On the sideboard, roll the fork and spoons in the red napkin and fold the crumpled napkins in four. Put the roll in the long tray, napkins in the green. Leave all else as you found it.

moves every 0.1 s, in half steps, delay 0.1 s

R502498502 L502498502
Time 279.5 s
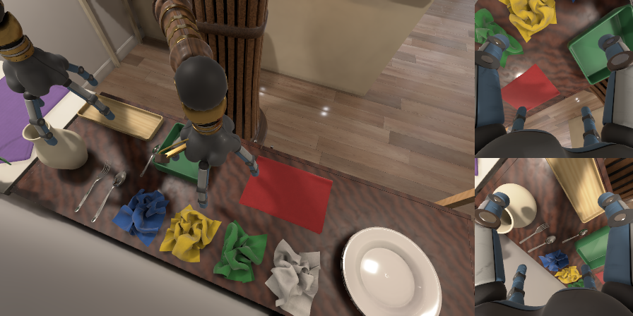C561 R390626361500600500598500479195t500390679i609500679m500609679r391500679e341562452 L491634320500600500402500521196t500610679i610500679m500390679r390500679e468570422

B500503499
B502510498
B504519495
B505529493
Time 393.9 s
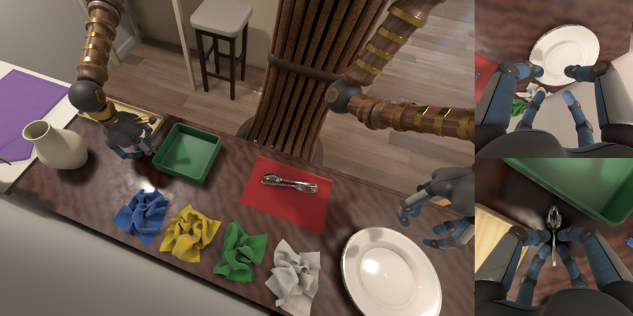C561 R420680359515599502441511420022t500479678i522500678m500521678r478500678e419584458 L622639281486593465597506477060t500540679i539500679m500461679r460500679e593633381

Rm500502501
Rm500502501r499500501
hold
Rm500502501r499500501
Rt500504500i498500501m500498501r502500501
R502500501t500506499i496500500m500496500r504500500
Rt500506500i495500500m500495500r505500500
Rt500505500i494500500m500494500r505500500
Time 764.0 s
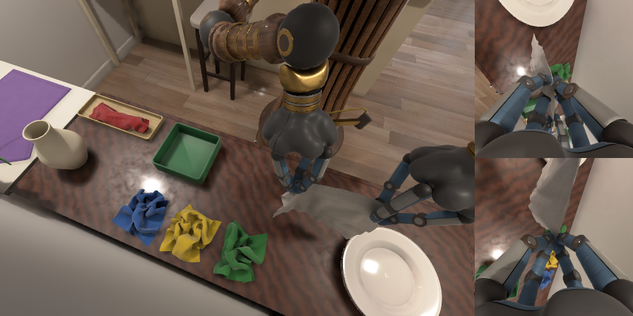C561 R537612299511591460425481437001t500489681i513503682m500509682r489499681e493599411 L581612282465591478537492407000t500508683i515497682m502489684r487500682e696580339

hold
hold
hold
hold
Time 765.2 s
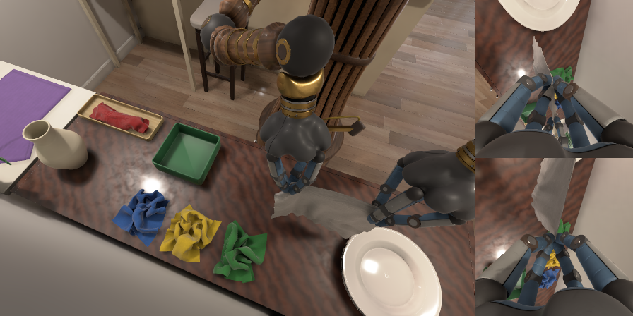C561 R535618301508592461421482442001t500489681i513503682m500509682r489499681e494602413 L583618282467592477537490408000t500508683i515497682m502489684r487499682e697582340

R498520519498506502500t500509495i487497493m500488494r512501494 L510520516497500497500i487503493m498514493r514501493e509506504
R501518524497504503500t500510495i485497493m500487493r513501493 L513518522496500499500t500489494i486503492m498516492r516501492
R507516529496502501500t500511494i484497491m500486492r514501492e495522522 L514514526494500501500t500488494i485503492m498517491r517501491
R507512531496500501500t500512494i483497491m500485492r515501492 L514512528495500503500t500487493i483504491m498519490r518501490
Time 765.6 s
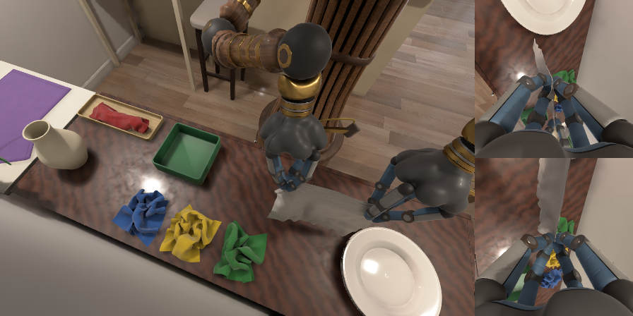C561 R536622305505591459419480445001t500488681i513503682m500509682r489499681e494607416 L585622286468591474538487408000t500507682i515496681m502489684r487499682e700584341

R507512533497500503500t500513493i482498490m500484491r516502491 L515510529496500501500i482504491m498520490r519501490
R509512531495500503500t500514492i480498489m500483490r517502490 L515510529496498501500t500485493i481504490m498522489r521501489
R507512531 L514512528494500501500
R507510531497500503500 L514512528494500501500
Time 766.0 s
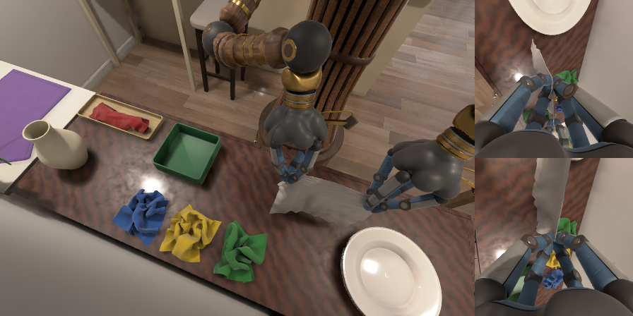C561 R538625311504590456419477446000t500489681i513503682m500508682r490499681e493613422 L587625292467590471538484409000t500507682i515496682m502489684r487499683e705589344

R507512531495502503500 L514512528496500501500r521502489
R507514531 L515514529496500501500
R507516531496500501500e497520523 L513516530496500501500
R507520533497500503500 L515518529496500501500
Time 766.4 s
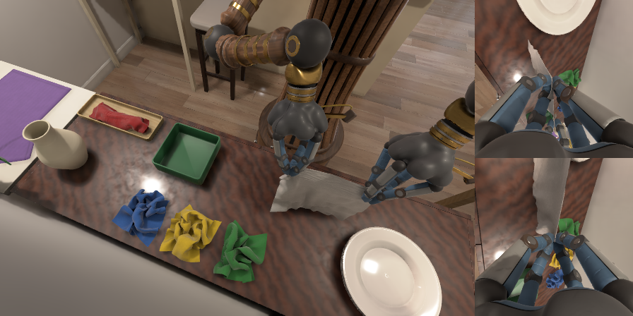C561 R541628317503588453419474447000t500489681i513503682m500508682r490499681e493619427 L590629298465588468538482409000t500507682i514496682m502489684r488498683e710594348

R507522533497500503500 L515522529496500501500
R509522531497500503500 L515524529496500501500
R509522531497500503500 L515524529496500501500
R509524533496500501500 L514522528496498501500
